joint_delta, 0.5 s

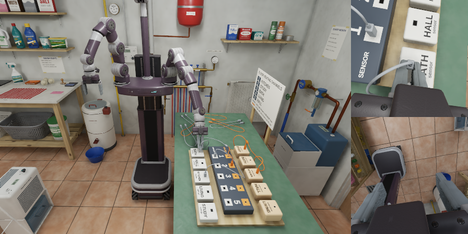R joints 31 2 7 132 0 39 -31, 286 -324 318, 0 0 -100, 0 -100 0, 94. L joints 29 37 75 35 95 17 -119, 555 393 73, 62 2 -79, 1 -100 -1, 12. Torso joints 897. Base. Camera 1535 227 823, -88 1 -48, 0 100 1

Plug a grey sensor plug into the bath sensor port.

R498500500499499501503500 L500530500471506500493488
